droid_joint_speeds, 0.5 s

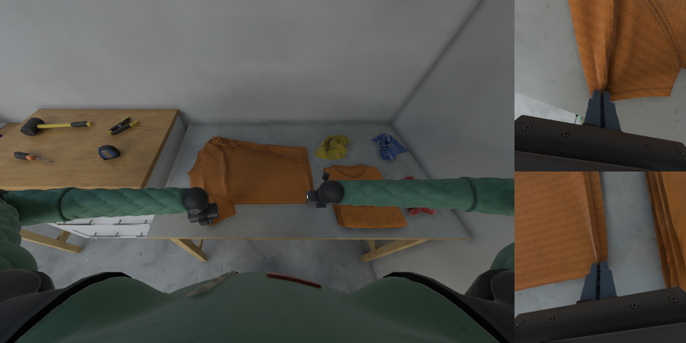R joints 61 63 -104 132 -150 68 -95, 514 -263 826, 34 0 -94, -1 -100 -1, 3. L joints 50 59 -94 137 45 -80 94, 411 209 827, 3 0 -100, 20 -98 0, 3. Torso joints 803. Base. Head 0 53. Camera 135 0 1554, 60 0 -80, 0 -100 0

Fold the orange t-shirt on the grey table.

[0.03, 0.01, 0.01, 0.02, 0.06, 0.02, -0.02, 0.99, 0.04, 0.02, 0.04, 0.05, 0.07, -0.04, -0.01, 0.99, 0.000, 0.000, 0.000, 0.000, 0.00, 0.00]
